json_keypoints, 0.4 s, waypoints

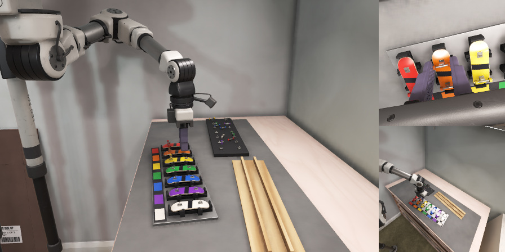R 595 42 51, 0 0 -100, -1 -100 0, 24. Base. Camera 500 -749 375, 13 94 -31, 99 -15 -2
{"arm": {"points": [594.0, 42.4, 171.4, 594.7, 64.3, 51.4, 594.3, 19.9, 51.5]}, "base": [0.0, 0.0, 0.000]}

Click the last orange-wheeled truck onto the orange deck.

{"arm": {"points": [593.8, 42.2, 166.4, 594.6, 52.1, 46.3, 594.4, 31.7, 46.4]}, "base": [-0.1, -0.2, 0.000]}
